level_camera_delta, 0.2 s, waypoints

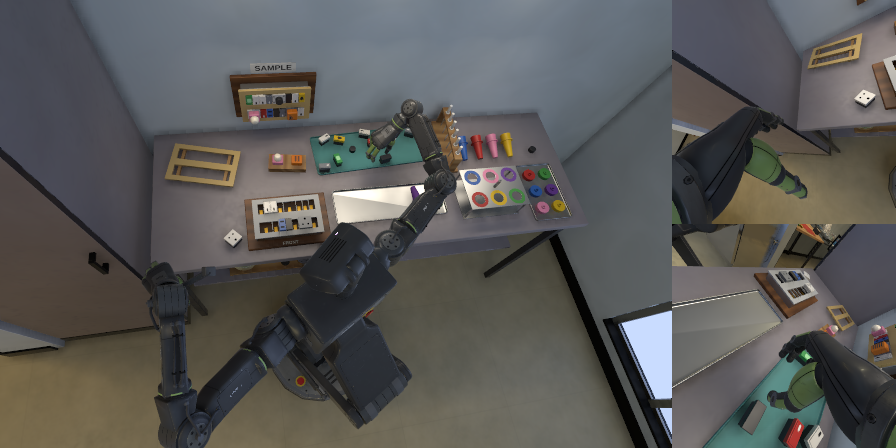R 314 1267 907, 0 100 -1, -85 -1 -53, 56, tips 15 11 124, 24 82 125, 6 82 125, -10 40 66, -22 39 60. L -316 1071 301, 0 100 0, 63 0 -77, 96, tips 15 12 123, 21 -106 124, 4 -106 125, -13 -107 122, -28 -104 102. Base. Camera 1377, 10 90 42, 99 -11 0

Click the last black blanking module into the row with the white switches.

R539508535500516499501t500499500i500501500m501500500r500500498l501500499 L499500500 B500500500
